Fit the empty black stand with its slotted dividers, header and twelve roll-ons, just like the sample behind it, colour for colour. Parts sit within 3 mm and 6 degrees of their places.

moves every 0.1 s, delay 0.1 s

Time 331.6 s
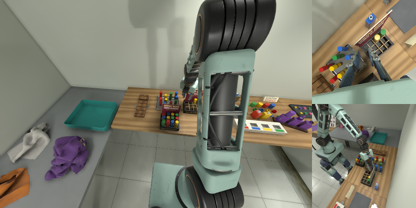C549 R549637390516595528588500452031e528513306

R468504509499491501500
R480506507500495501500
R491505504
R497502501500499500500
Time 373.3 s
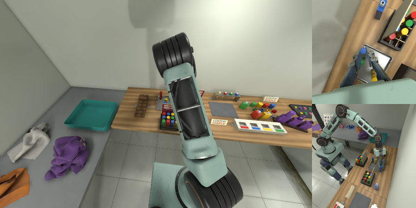C549 R538641409526595518557500418021e510531321

R502482476
R504491467500498499500
R508497462500497499500
R517500463500497500500
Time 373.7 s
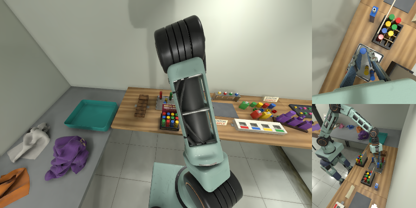C549 R539632398525595520560500420021e512518308

R526500467500498500500
R533501474499498499500
R532503481499498499500
R525505489
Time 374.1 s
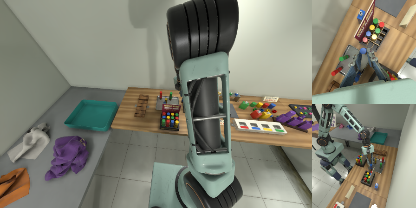C549 R549632386525594521563501422021e517513303

R516505496
R507503500
hold
hold
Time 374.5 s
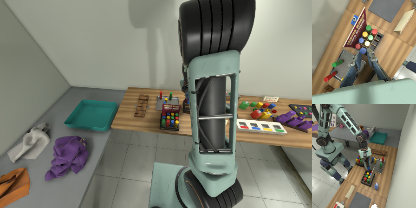C549 R557634383525595521564500423021e520513303

hold
R500503500501499499500
R500506501
R499507501
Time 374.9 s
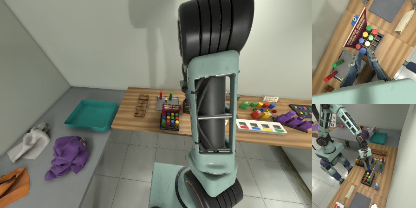C549 R557634383526594521564500423021e520513303

R500508501
R500510500
R500512499
R500514500
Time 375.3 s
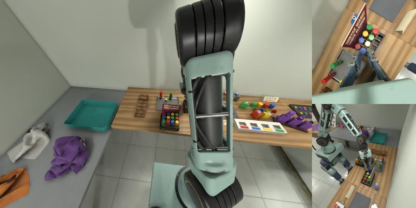C549 R557639383526594522564500423021e519515306

R500514500
R500513500
R500511500501500500500
R500507500
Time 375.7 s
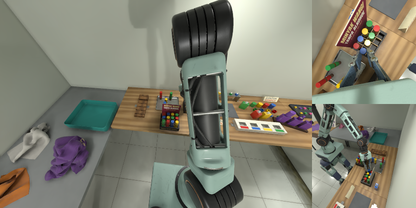C549 R557645383526594522564500423021e519517309

R500504500
hold
hold
R500502500499500500510
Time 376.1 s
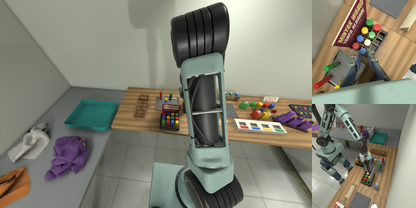C549 R557646383526594523564501423021e519517310

R500502499499500500505
R500502500500500500500
R499500500
hold
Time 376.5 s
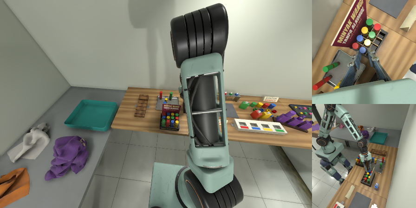C549 R557647383526594522564500423026e519518310

hold
R499496499
R497489497
R494483496500499500500
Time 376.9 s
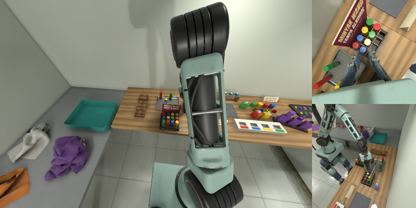C549 R556645383526594522564500423026e518517309

R490480496500498500500
R482483498499496500505
R472488502499492501500
R463494505499489501500
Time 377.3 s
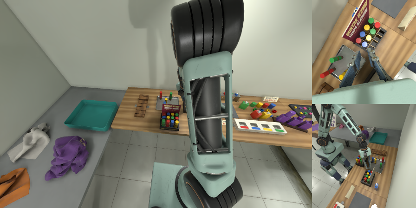C549 R550638382525594523568500427029e518513303

R456498506498485501500
R453500507498483501500
R453500507499483501500
R456501507500485501500
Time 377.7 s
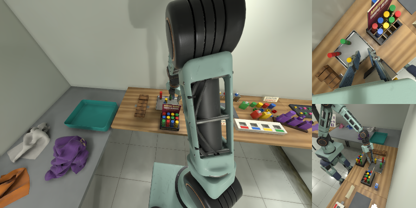C549 R531637384518595526583500444031e515512300

R462502506500489500500
R472504505500492500500
R483505504500495501500
R492504503
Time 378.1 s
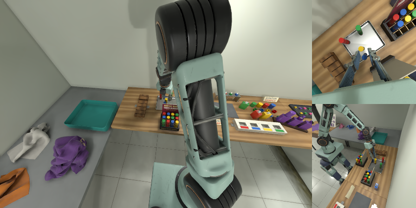C549 R517638386514595528590499457031e512513300

R498502501
R500501500500500500500
hold
hold
R502507502
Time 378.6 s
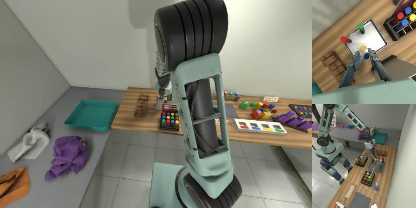C549 R515639387513595528591500458031e511514301

R503515504
R503519506
R502516505
R501511503
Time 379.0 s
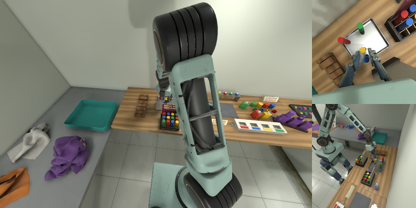C549 R517645388513595528591500458031e511517305

R500506502
hold
hold
R501500500500500500484
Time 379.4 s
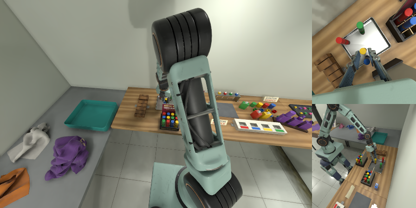C549 R517647389513595528591500458031e510519308

hold
R500500500
hold
R500498501
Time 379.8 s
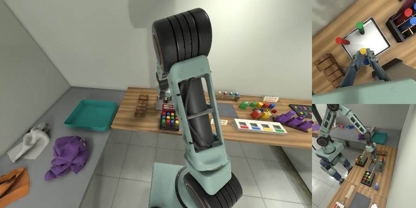C549 R517647389513595528591500458021e510519308

R500492501
R501483500
R503476497
R507472495
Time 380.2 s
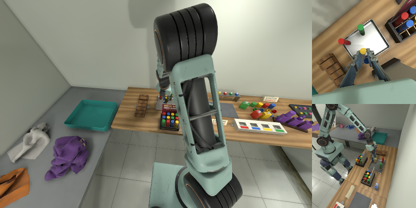C549 R517642389513595528591500458021e511517306

R516476490
R525482484
R535490478
R542494475
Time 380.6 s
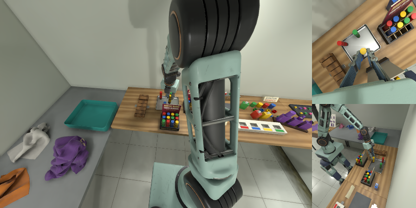C549 R527633383513595528591500458021e519509296

R547498475
R549500478
R551501483
R551500487
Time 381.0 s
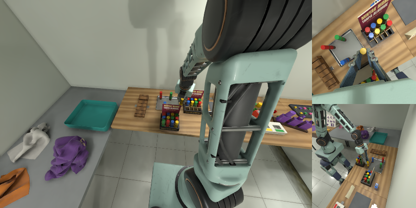C549 R546632374512595528591500458021e527506291

R552500492
R552501496
R549502500
R543503501
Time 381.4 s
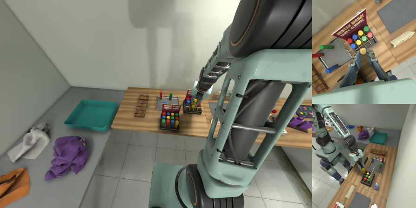C549 R568632372513595528591500458021e537505291

R530503502
R518504503
R508503503
hold
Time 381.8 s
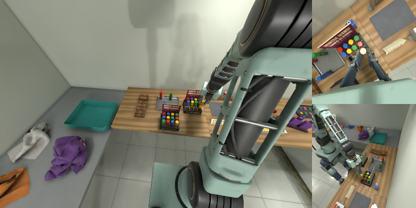C549 R580634373513595528591500458021e544507295

hold
R500500499
hold
R499502500500500498500
